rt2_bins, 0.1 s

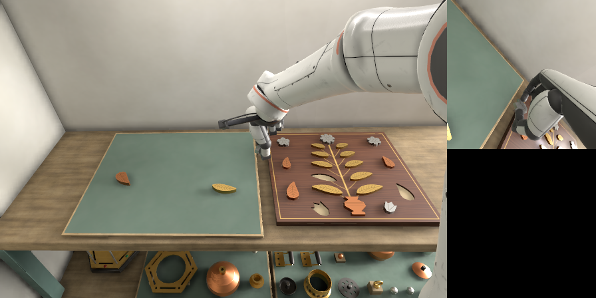R 609 263 59, 5 -15 -99, 95 32 0, 13, tips 24 42 156, 25 88 157, 9 64 91, -14 61 81, -31 59 73. Base. Camera -35 213 605, 74 19 -65, 22 -97 -4

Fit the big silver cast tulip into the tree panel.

0 116 112 128 129 127 105 255 128 128 128 128 128 128 128 128 128 128 128 128 128 128 128 128 128 128
